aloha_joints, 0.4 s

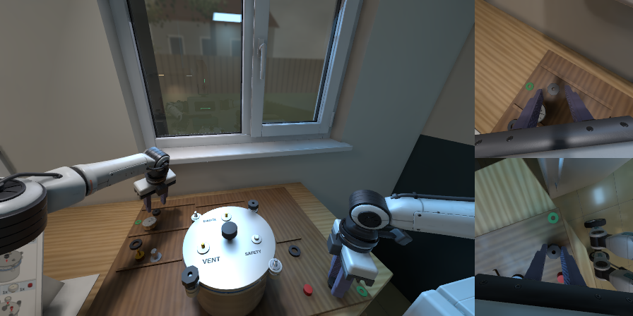R joints 108 63 -120 118 90 -74 -16, 392 -292 30, 0 0 -100, -93 36 0, 31. L joints 95 15 -114 41 -93 72 75, 706 284 71, 28 29 -92, 73 -68 0, 50. Torso joints 361. Base. Camera 162 -8 514, 91 -7 -41, -8 -100 0
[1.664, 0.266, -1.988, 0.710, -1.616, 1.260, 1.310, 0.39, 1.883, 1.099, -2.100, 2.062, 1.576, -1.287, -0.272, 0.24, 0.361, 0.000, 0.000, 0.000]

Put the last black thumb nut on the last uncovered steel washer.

[1.658, 0.264, -1.991, 0.706, -1.622, 1.255, 1.319, 0.39, 1.890, 1.101, -2.094, 2.064, 1.583, -1.296, -0.274, 0.00, 0.361, 0.000, 0.000, 0.000]
